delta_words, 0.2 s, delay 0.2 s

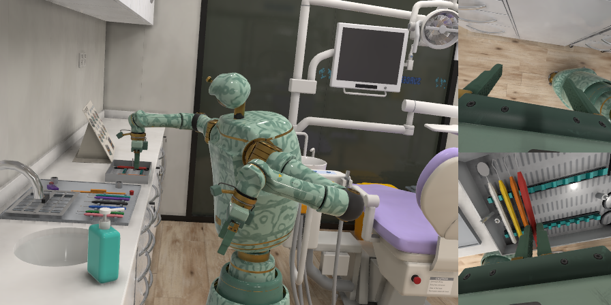R -374 541 2234, 1 100 0, -9 0 100, 9. L 27 519 1332, -34 94 0, 0 0 100, 110. Base. Camera 600, 2 19 98, 100 -9 0

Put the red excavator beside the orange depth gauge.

R right 1 down 16 near 1 tipaway 0 close 9 L right 0
